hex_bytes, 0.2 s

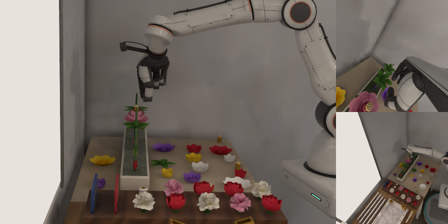R -63 351 1554, 1 100 3, -19 -3 98, 13, tips 24 42 155, 25 91 157, 9 61 105, -14 57 93, -30 56 85. Base. Camera 553, 1 24 97, 100 -5 0

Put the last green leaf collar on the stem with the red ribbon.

6E265C8B280B80E741E8B800800800800800800800800800800800800800800800800800800
